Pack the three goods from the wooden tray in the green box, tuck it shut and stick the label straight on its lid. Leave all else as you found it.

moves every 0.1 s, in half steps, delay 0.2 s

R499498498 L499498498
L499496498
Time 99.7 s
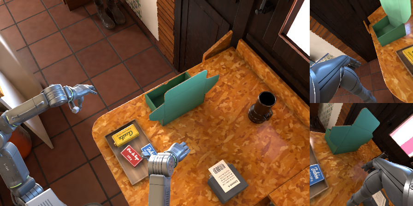C562 R503777338500600500558500582080t513490603i518589604m503590605r489590602l476588586e482757248 L410780403500600499442499419080t513510603i518411604m503410605r489410602l476412586e331760355

R499492498e501494502 L499492498e503494501
R499486498e501486502 L499486498e501486502
R497476499e501476502 L497476499e501476502
R497468499e501468502 L497468499e501468502
R499458498e501460502 L497458499e501460502
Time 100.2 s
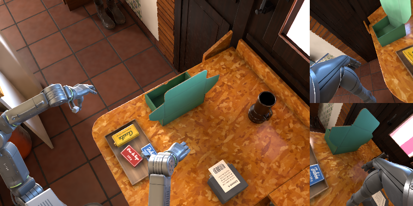C562 R503776338500600500558500582080t513490603i518589604m503590605r489590602l476588586e482757248 L410779403500600499442499419080t513510603i518411604m503410605r489410602l476412586e331759355

R499450498e501452502 L499450498e503452501
R499442498e501446502 L499442498e503446501
R499434496e499442504 L499434496e504442501
R499430496e497440505 L499430496e506440500
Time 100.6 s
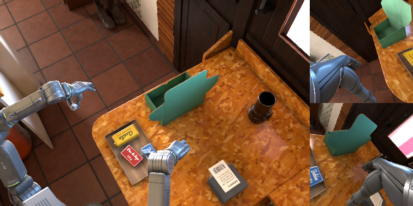C562 R503770338500600500558500582080t513490603i518589604m503590605r489590602l476588586e482751248 L410773403500600499442499419080t513510603i518411604m503410605r489410602l476412586e331753355

R497432499e497442505 L499432498e506440500
R497438499e499442504 L499438498e504442501
R497442499e501444502 L499442498e503442501
R499442498e501444502 L497444499e501442502
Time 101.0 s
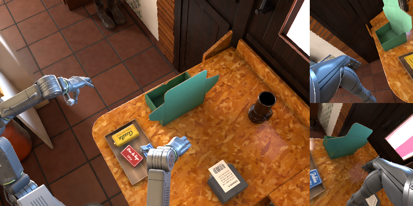C562 R503760338500600500558500581080t513490603i518589604m503590605r489590602l476588586e482742249 L410763403500600499442499419080t513510603i518411604m503410605r489410602l476412586e332744355

R499442498e501442502 L497442499e501442502
R499440498e501442502 L497440499e501442502
R499440498e501442502 L499438498e503442501
R499438498e499442503 L499438498e503442501
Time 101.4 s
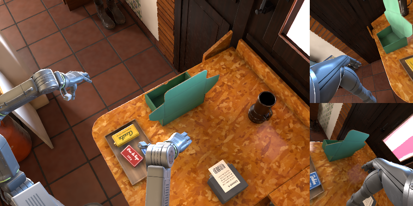C562 R503750338500600500558500582080t513490603i518589604m503590605r489590602l476588586e482733249 L410754403500600499442499419080t513510603i518411604m503410605r489410602l476412586e332735355

R499440496e501442502 L499440496e503442501
R499438496e501442502 L499440496e503442501
R497440497e501442502 L499440496e502442499
R497442499e501444502 L499442498e503442501
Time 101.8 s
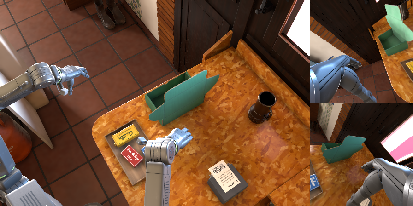C562 R503741338500600500558500582080t513490603i518589604m503590605r489590602l476588586e482723249 L410744403500600499442499419080t513510603i518411604m503410605r489410602l476412586e332726355

R497444499e501444502 L499444498e503442501
R499442498e501442504 L497442499e503442501
R499440498e501442502 L497442499e503442501
R499442498e501442502 L497440499e501442502
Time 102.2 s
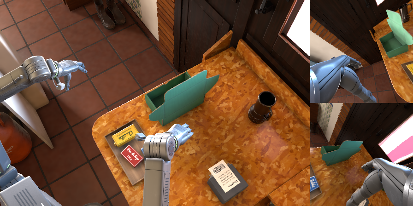C562 R503732338500600500558500582080t513490603i518589604m503590605r489590602l476588586e482714249 L410735403500600499442499419080t513510603i518411604m503410605r489410602l476412586e332717355

R499440498e501442502 L499438496e503442501
R499440498e501442502 L499440496e503442501
R499442496e501442502 L499442498e503442501
R497440497e501442502 L499442498e503442501
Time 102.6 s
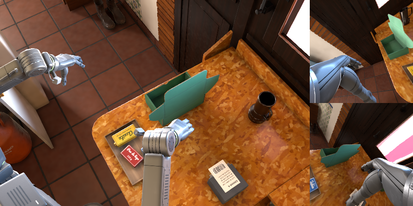C562 R503723338500600500558500582080t513490603i518589604m503590605r489590602l476588586e482705249 L410726403500600499442499419080t513510603i518411604m503410605r489410602l476412586e332707355

R497438497e501442502 L499438498e503442501
R497440499e501442502 L499440496e503442501
R499440498e501442504 L497440497e503442501
R499442498e501442504 L497442499e503442501
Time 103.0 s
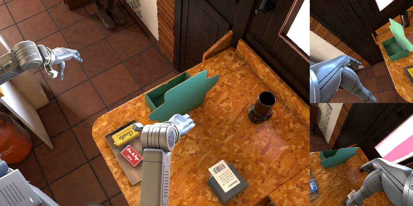C562 R503714338500600500558500582080t513490603i518589604m503590605r489590602l476588586e482696249 L410717403500600499442499419080t513510603i518411604m503410605r489410602l476412586e332698355

R499440498e501442502 L497440499e503442501
R499442496e501442502 L499440498e503442501
R497442497e501442502 L499442496e503442501
R497442497e501442502 L499442496e503442501
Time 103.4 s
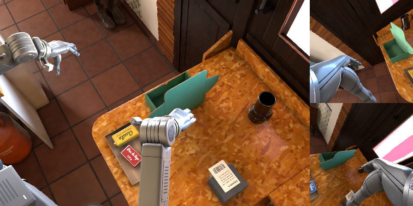C562 R503704338500600500558500582080t513490603i518589604m503590605r489590602l476588586e482687249 L410708403500600499442499419080t513510603i518411604m503410605r489410602l476412586e332689355

R499440498e501442504 L499442496e503442501
R499438498e499442504 L497440499e503442501
R499442498e501442504 L497442499e503442501
R497442499e501442502 L497440499e503442501
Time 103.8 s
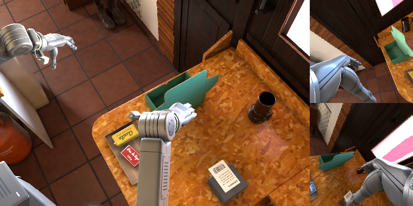C562 R503695338500600500558500581080t513490603i518589604m503590605r489590602l476588586e482677249 L410699403500600499442499419080t513510603i518411604m503410605r489410602l476412586e332680355

R497442497e501442502 L499440496e503442501
R499442496e501442502 L499442496e503442501
R499446496e502444499 L499448496e501444502
R499454496e504446499 L499454498e499446503
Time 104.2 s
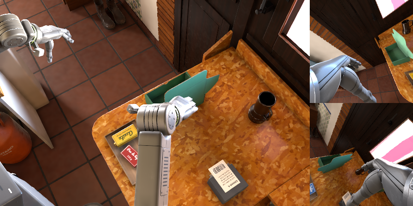C562 R503686339500600500558500582080t513490603i518589604m503590605r489590602l476588586e482668249 L410690403500600499442499419080t513510603i518411604m503410605r489410602l476412586e332671355

R499464498e504456499 L499464498e499458503
R499474498e503468501 L499472498e501470502
R499482498 L497482499
hold
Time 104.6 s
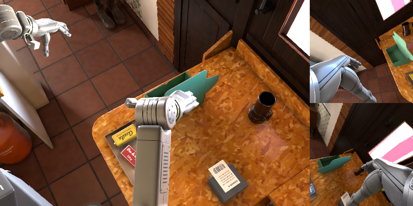C562 R503679338500600500558500582080t513490603i518589604m503590605r489590602l476588586e482660248 L410682403500600499442499419080t513510603i518411604m503410605r489410602l476412586e331662355

hold
hold
L499496496
hold
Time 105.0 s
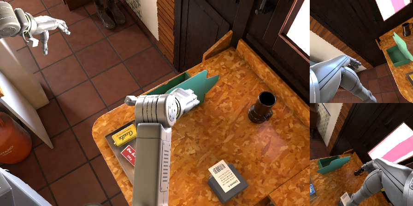C562 R503677338500600500558500582080t513490603i518589604m503590605r489590602l476588586e482658248 L410680404500600499442499419080t513510603i518411604m503410605r489410602l476412586e331660355

hold
R496500499501500502500
R488510508503500508500
R472528524506500523500
R449552543511502545500
R422574562515506571500
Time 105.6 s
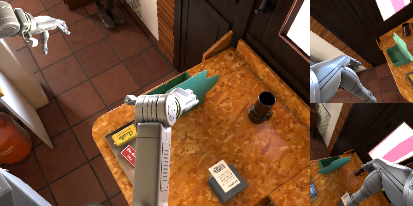C562 R502678339497600500558501582080t513490603i518589604m503590605r489590602l476588586e482658248 L410680403500600499442499419080t513510603i518411604m503410605r489410602l476412586e331660355

R394590574516512598500
R371592579513522626500
R357584576505532652500
R357566569490546676500e580608545
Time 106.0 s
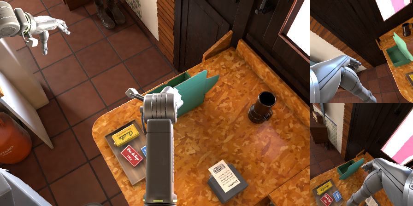C562 R489689349460591508557517580080t513490603i518589604m503590605r489590602l476588586e487662252 L410680403500600499442499419080t513510603i518411604m503410605r489410602l476412586e331660355

R374546559471558696500e582628538
R408528552447566712500e579646528
R452522546423570724500e569654517
R501530540401570732500e559660501
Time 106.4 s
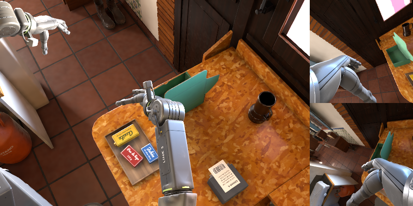C562 R465698362406525523534568565080t513490603i518589604m503590605r489590602l476588586e499677259 L410680404500600499442499419080t513510603i518411604m503410605r489410602l476412586e331660355

R543552534382566734500e547658484
R573586524372558733500e536656469
R585622509366548729500e526648458
R582654492366540722500e512640447
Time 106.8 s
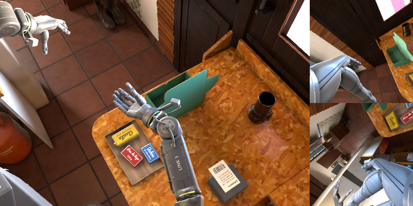C562 R466700370449446567446581524080t513490603i518589604m503590605r489590602l476588586e509700260 L410680404500600499442499419080t513510603i518411604m503410605r489410602l476412586e331660355

R565674474369532713500
R542678456378528697500
R521668442389522679500
R501650434403520657500
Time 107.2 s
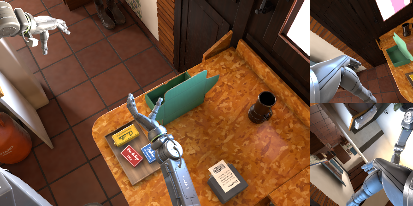C562 R481724371516493598402487515080t513490603i518589604m503590605r489590602l476588586e512722252 L410680403500600499442499419080t513510603i518411604m503410605r489410602l476412586e331660355

R487626435416516634500
R480602439431514608500
R479574450447510581500
R482548464463508554500
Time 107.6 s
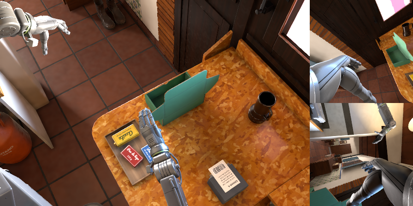C562 R481750361505554584443432547080t513490603i518589604m503590605r489590602l476588586e510734242 L410680403500600499442499419080t513510603i518411604m503410605r489410602l476412586e331660355

R487526479480504530500
hold
R494502496497500505500
hold
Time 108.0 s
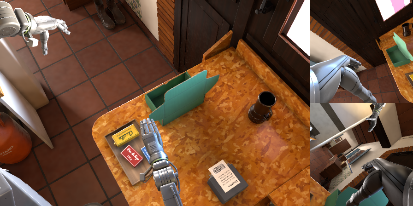C562 R479759355489569572467429563080t513490603i518589604m503590605r489590602l476588586e509738237 L410680403500600499442499419080t513510603i518411604m503410605r489410602l476412586e331660355

hold
hold
hold
hold
hold
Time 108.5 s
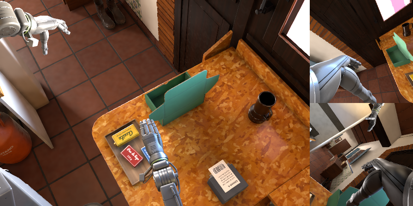C562 R478759355488569571468429563080t513490603i518589604m503590605r489590602l476588586e509738237 L410680403500600499442499419080t513510603i518411604m503410605r489410602l476412586e331660355

R495496497
hold
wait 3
L498510501504498492500e485514511
L497526503508498485500e465530522
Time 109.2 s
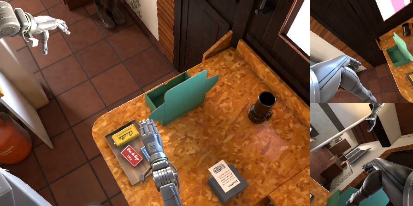C562 R478758354488569571468429563080t513490603i518589604m503590605r489590602l476588586e509738237 L410680403500600499442499419080t513510603i518411604m503410605r489410602l476412586e331660355

L496550508515496470500e436558534
L495572510521494455500e415584541
L496588512525492443500e404610547
L497598509529492435500e406628546
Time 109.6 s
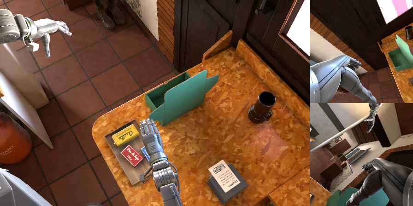C562 R478759354488569571468429563080t513490603i518589604m503590605r489590602l476588586e509738237 L411685405509599504444509418080t513510603i518411604m503410605r489410602l476412586e327664358

L501604508530492433500e416642545
L503604508532492432500e430642536
L503604508530492431500
L503604508530492431500
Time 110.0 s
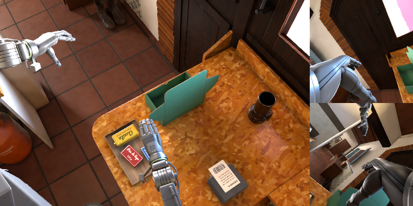C562 R478758355488569571468430563080t513490603i518589604m503590605r489590602l476588586e509738237 L412701408540589521456538419080t513510603i518411604m503410605r489410602l476412586e312682365

L503602508530492433500
L504598505530494437500
L503580503525496449500
L502560499518498460500
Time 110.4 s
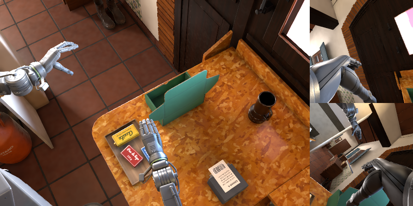C562 R478758355488569571468430563080t513490603i518589604m503590605r489590602l476588586e509738237 L413717411566565537480563425080t513510603i518411604m503410605r489410602l476412586e304702369

L501534497
L501516497
L501504497503500495500
hold
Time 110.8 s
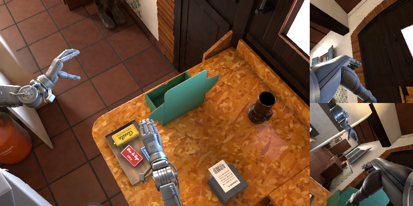C562 R478759355488569571468430563080t513490603i518589604m503590605r489590602l476588586e509738237 L414726412577546544496573432080t513510603i518411604m503410605r489410602l476412586e305712371

L499498498
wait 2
Le501510502
Le499526503
Le496538501
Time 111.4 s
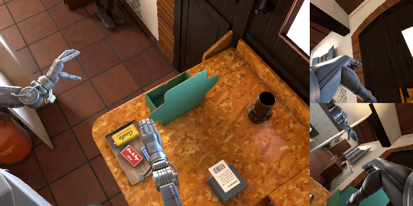C562 R478759355488569571468430563080t513490603i518589604m503590605r489590602l476588586e509738237 L414726412578545544496573432080t513510603i518411604m503410605r489410602l476412586e305712371

Re501498504 Le496544499
Re501498502 Le497546499
Le499544496
Le501546496
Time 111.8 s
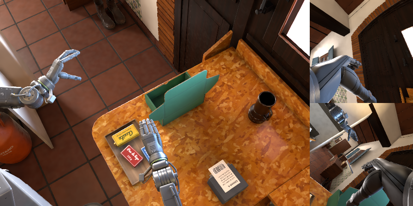C562 R478759354488569571468429563080t513490603i518589604m503590605r489590602l476588586e509739237 L414726412577546544496573432080t513510603i518411604m503410605r489410602l476412586e304717371

Le503546497
Le501550496
Le503552495
Le506560494
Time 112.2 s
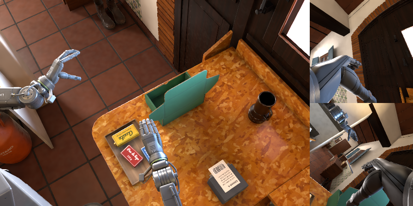C562 R478758355488569571468429563080t513490603i518589604m503590605r489590602l476588586e509738237 L414726412577546544496573432080t513510603i518411604m503410605r489410602l476412586e304724371

Le510566492
L497496499e511572490
Le517580488
Le524592483
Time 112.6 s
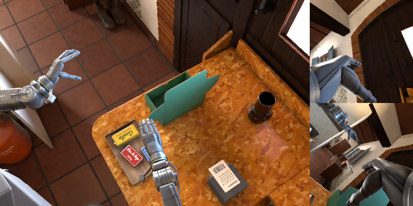C562 R478759355488569571468430563080t513490603i518589604m503590605r489590602l476588586e509738237 L414726412577546544495573432080t513510603i518411604m503410605r489410602l476412586e304732370

L496498499501498497500e533604478
Le544614473
Le556620466
L496498499e566616463
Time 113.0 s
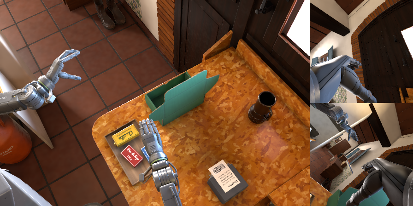C562 R478758355488569571468429563080t513490603i518589604m503590605r489590602l476588586e509738237 L414726412578546543495573432080t513510603i518411604m503410605r489410602l476412586e309750366

Le555588469
L496500499
hold
hold
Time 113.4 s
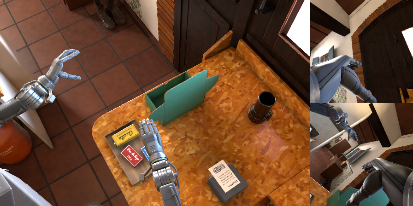C562 R478758355488569571468430563080t513490603i518589604m503590605r489590602l476588586e509738237 L414726412578545543496573432080t513510603i518411604m503410605r489410602l476412586e316762362

hold
hold
hold
L499498498e525526492
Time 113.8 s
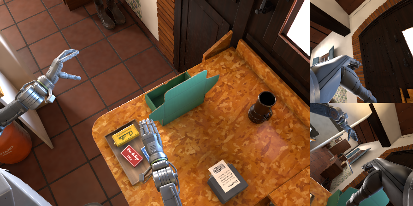C562 R478758354488569571468429563080t513490603i518589604m503590605r489590602l476588586e509738237 L414726412578545544496573432080t513510603i518411604m503410605r489410602l476412586e317765361

Le550552479
L497498499500498500500e575570466
Le590576459
Le601572455
L497500499e609566453
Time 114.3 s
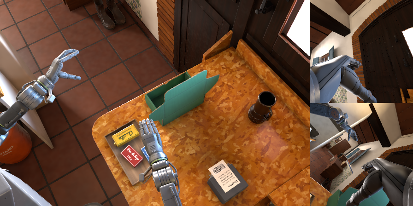C562 R478758355488569571468429563080t513490603i518589604m503590605r489590602l476588586e509738237 L414726412578545544496573432080t513510603i518411604m503410605r489410602l476412586e323771359

Le594550460
hold
hold
hold
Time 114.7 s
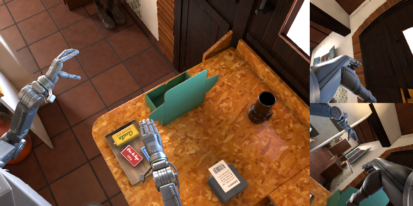C562 R478759354488569571468429563080t513490603i518589604m503590605r489590602l476588586e509738237 L414726412578545544496573432080t513510603i518411604m503410605r489410602l476412586e340783351

hold
hold
hold
hold
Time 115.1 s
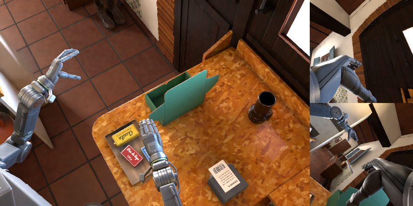C562 R478758354488569571468429563080t513490603i518589604m503590605r489590602l476588586e509738237 L414726412578545544496573432080t513510603i518411604m503410605r489410602l476412586e342783350

hold
Re492526501
Re485548499
Re476568498
R497498499e468582498
Re459592503
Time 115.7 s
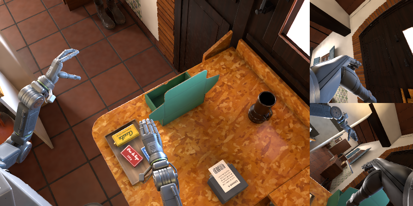C562 R478758355488569571468430563080t513490603i518589604m503590605r489590602l476588586e508741237 L414726412578545544496573432080t513510603i518411604m503410605r489410602l476412586e342783350

Re449600506
Re439608514
Re425614523
Re421608529
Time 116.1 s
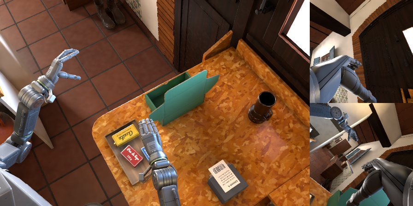C562 R478758355487569571467430563080t513490603i518589604m503590605r489590602l476588586e502754237 L414726412578545544496573432080t513510603i518411604m503410605r489410602l476412586e342783350

hold
R501500497
hold
hold
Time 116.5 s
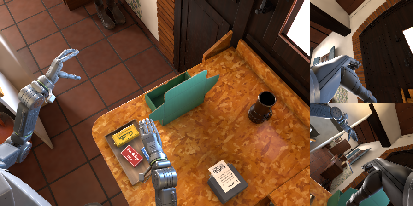C562 R478758355487569571468429563080t513490603i518589604m503590605r489590602l476588586e492770240 L414726412578545544496573432080t513510603i518411604m503410605r489410602l476412586e342783350

hold
hold
hold
B500503497
B501508491
